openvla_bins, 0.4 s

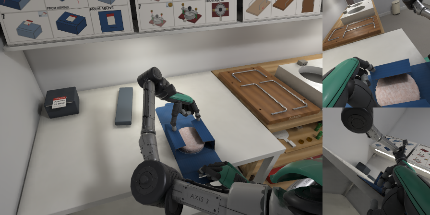R 131 232 656, -71 19 67, -50 -81 -31, 18, tips 17 24 106, 17 70 108, 6 43 74, -10 40 66, -21 39 60. L 94 55 749, 17 91 37, -88 31 -37, 65, tips 18 9 123, 16 -99 125, 6 -44 75, -10 -41 66, -22 -39 60. Base. Camera 1406, 0 -77 -63

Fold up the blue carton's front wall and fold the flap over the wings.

131 124 124 119 140 117 25 129 132 128 128 123 128 128 128 128 128 128 128 128 128 128 129 128 128 128 128 128 167 128 128 128 128 129 128 128 128 128 128 128 128 128 128 128 128 128 128
